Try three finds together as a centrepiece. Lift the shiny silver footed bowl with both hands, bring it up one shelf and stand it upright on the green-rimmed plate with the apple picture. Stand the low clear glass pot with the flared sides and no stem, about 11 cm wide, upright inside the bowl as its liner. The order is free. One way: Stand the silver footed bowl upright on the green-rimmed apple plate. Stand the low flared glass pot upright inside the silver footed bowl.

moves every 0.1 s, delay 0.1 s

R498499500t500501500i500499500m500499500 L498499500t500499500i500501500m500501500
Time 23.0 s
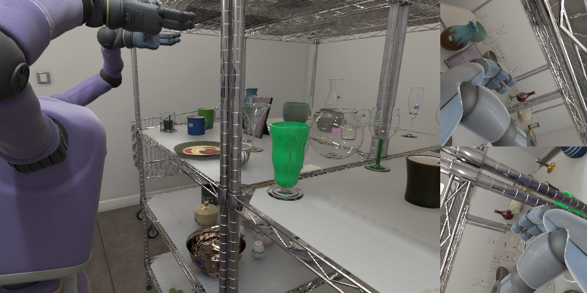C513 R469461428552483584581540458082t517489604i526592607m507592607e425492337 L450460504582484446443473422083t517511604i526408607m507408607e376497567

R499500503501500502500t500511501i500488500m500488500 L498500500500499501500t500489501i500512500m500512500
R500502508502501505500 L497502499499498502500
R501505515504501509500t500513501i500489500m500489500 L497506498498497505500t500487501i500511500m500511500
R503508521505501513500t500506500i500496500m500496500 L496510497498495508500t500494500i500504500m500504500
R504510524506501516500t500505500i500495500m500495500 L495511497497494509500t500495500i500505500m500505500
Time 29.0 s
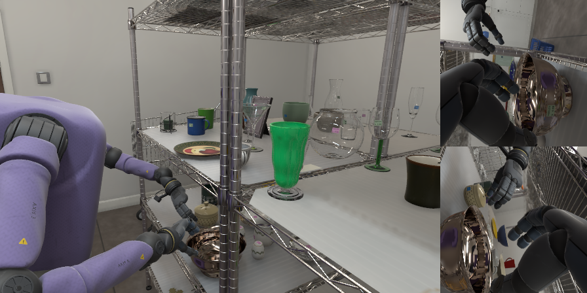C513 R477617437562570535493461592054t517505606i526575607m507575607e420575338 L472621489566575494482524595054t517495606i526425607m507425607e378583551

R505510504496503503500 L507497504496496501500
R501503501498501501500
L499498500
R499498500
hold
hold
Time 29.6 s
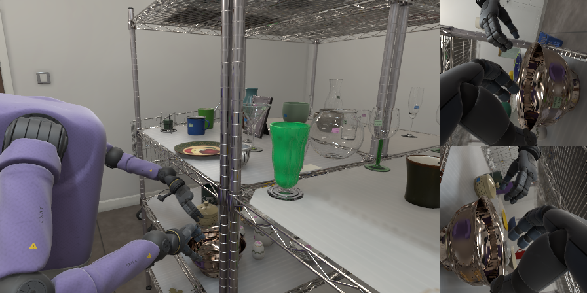C513 R479620438561573530497464593054t517505606i526575607m507575607e421578340 L474621490566575494479527594054t517495606i526425607m507425607e378583550

R498498500 L498498500
R498497500 L497497500
R498497500
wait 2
R500500500t500501500i500499500m500499500 L500500500t500499500i500501500m500501500
R503506501t500505500i500495500m500495500 L504506498t500495500i500505500m500505500
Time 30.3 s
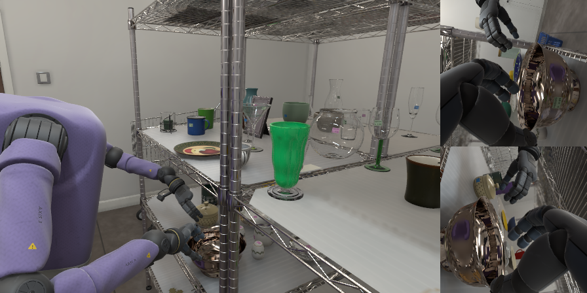C513 R479620438561573530497464593054t517505606i526575607m507575607e421578340 L474620490566575494479527594054t517495606i526425607m507425607e378583550

R508513502 L509513497
R512519504t500505500i500495500m500495500 L513519496t500496500i500505500m500505500
R515522506t500504500i500495500m500495500 L516521496t500496500i500505500m500505500
R516522507t500504500i500495500m500495500 L518521496t500496500i500505500m500505500
R516520507t500504500i500495500m500495500 L518519497t500496500i500505500m500505500
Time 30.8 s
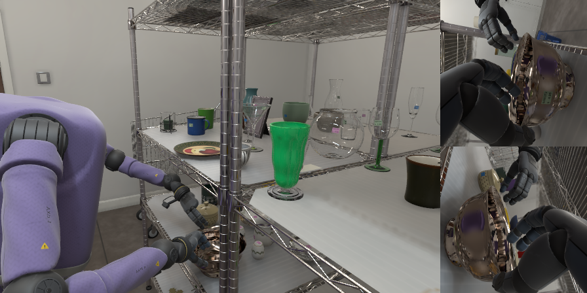C513 R485630440561573530496464593041t517511606i526568607m507568607e427581346 L481630489566575493479527594041t517489606i526432607m507432607e384585540

R514517506t500504500i500495500m500495500 L516516497t500496500i500505500m500505500
R511513505t500504500i500495500m500495500 L512513498t500496500i500505500m500505500
R506506503t500504500i500495500m500495500 L505507499t500496500i500505500m500505500
Rt500504500i500495500m500495500 Lt500496500i500505500m500505500
Rt500504500i500495500m500495500 L499498500t500496500i500505500m500505500
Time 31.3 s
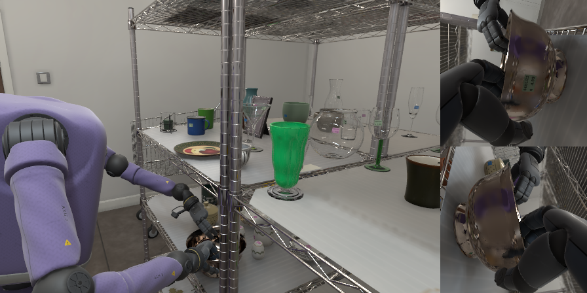C513 R491637443561573530496464593027t517517606i526560607m507560607e432582350 L487637488566575493479527594028t517483606i526440607m507440607e389585530

Rt500505500i500495500m500495500 Lt500495500i500505500m500505500
Rt500505500i500495500m500495500 Lt500495500i500505500m500505500
Rt500505500i500495500m500495500 Lt500495500i500505500m500505500
Rt500505500i500495500m500495500 Lt500495500i500505500m500505500
Rt500505500i500495500m500495500 Lt500495500i500505500m500505500
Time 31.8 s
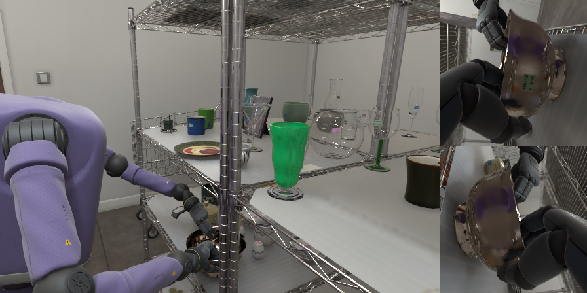C513 R491637443561573530496464593013t517524606i526552607m507552607e431582350 L488637487566575493479527594014t517477606i526447607m507447607e389585529

Rt500505500i500495500m500495500 Lt500495500i500506500m500501500
Rt500505500i500495500m500495500 Lt499495500i500506500
Rt500505500i500495500m500495500 Lt499494499i500506499
Rt500506498i500497498m500498499 Lt500494499
Rt501517493i500490494m500495497 Lt500495500m500498499
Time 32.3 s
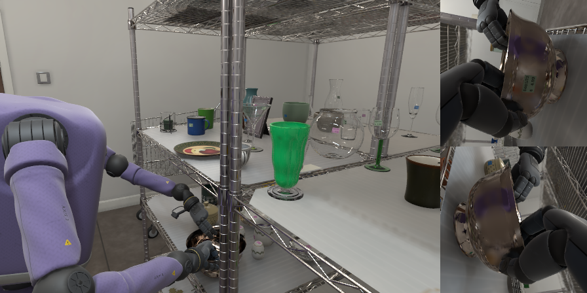C513 R491637443561573530496464593001t517529606i526546607m507546607e431582350 L488637487566575493479527594003t517469605i526450607m507450607e389585529

R499499500t503527487i500483489m500491494 Lt501500500i500502499m500502499
Rt504529485i500481488m500489494 Lt501490496i500510495m500506497
R499498500501501500500i500481488 Lt503479490i500517491m500511495
Lt504472485i500522487m500513494
Rm500489494
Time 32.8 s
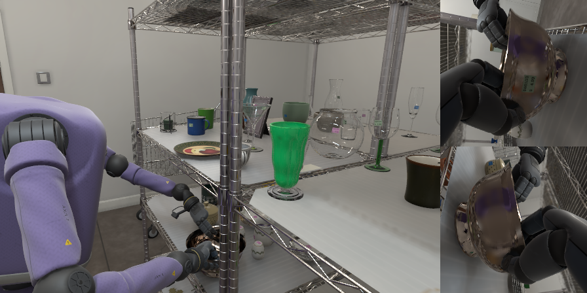C513 R491637443561573531496464593000t517532605i526546606m507546606e431582350 L488637487566575493479527594000t517466605i526452606m507452606e389585529

R499496500 L498496501
R499490501 L498489501
R497482501 L497481501
R491476502500500500500 L490476502500498499500
R484474503500499500500 L482474503
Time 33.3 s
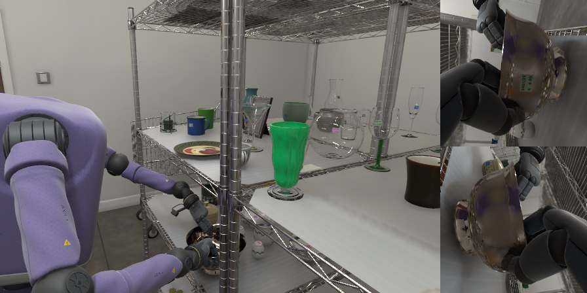C513 R490633443561574530496464593000t517532605i526546606m507546606e430581348 L487633488566575494479526594000t517466605i526452606m507452606e387584536

R479478504501499500500 L475477504499498500500
R476482505501499499500 L472481505499497500500
R471485506501498500500 L467485506499496500500
R468485507501497500500 L462486506499496500500
R465487508500497500500 L458487507499496500500
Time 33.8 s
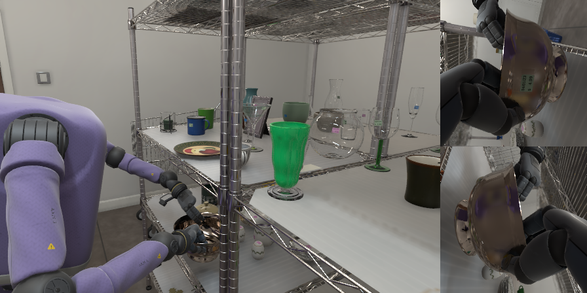C513 R478623446559574533492464593000t517532605i526546606m507546606e423582345 L472623490566575497475526593000t517465605i526452606m507452606e375584552

R462488509500497500500 L457487508499496500500
R462489509501497500500 L457489508499496500500
R462490509501497500500 L457490508499496500500
R462491509500497500500 L457491508500496500500e459508508
R464492508500498500500 L459492508500496500500e461505508
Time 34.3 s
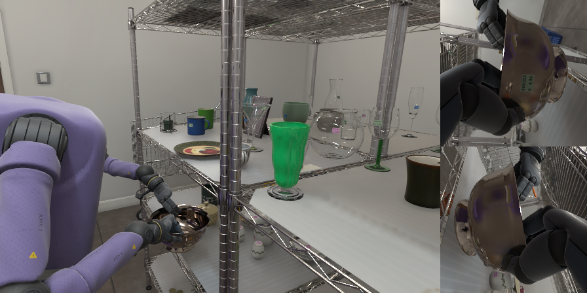C513 R458618451557574537486464592000t517532605i526546606m507546606e413585344 L450618495566575501469527591000t517465605i526452606m507452606e352591558

R471494506501498500500 L467493506500496500500e468503505
R480496504 L477495504e476504500
R490497502 L488497502
hold
hold
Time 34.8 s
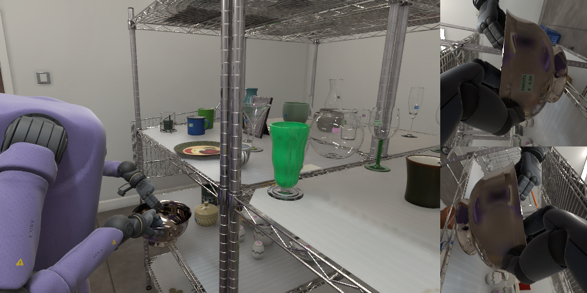C513 R447616454556573539483464592000t517532605i526546606m507546606e407588345 L437616497566575503466526590000t517465605i526452606m507452606e342592559

L499498500499499499500
L499498500
hold
hold
L499499500
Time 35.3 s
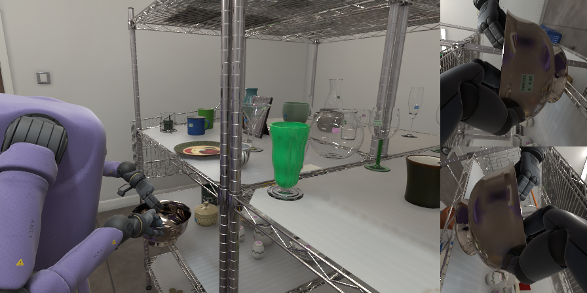C513 R447616454556573539483464592000t517532605i526546606m507546606e407588345 L437616497566575503466527590000t517465605i526452606m507452606e342592559

Re497500502
Li500522487
Re497496502 Le499493498
R499500500e497494502 Le498491497
Re497492503 L499498500e498489496
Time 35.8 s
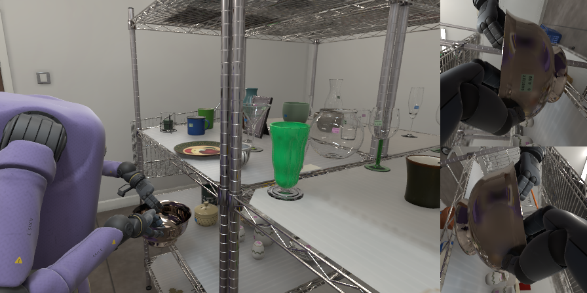C513 R447616454556573539483464592000t517532605i526546606m507546606e406586345 L437616497566575503466526590000t517466605i526452607m507452607e341589558

R499499499e497492502 Le498489496
Re497491503 Le499487496
Re496490503 Le499485496
Re496488504 Le499484496
Re497487504 Le499482495
